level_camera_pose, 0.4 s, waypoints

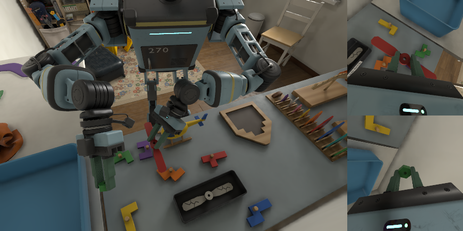R -153 415 123, 13 64 -76, 85 -46 -24, 29. L -56 523 296, -51 70 -50, -69 1 73, 29. Base. Camera 686, 2 78 62, 100 -2 0
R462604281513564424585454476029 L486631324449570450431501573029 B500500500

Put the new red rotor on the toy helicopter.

R462604281513564424585454476019 L490628365442571460443500582017
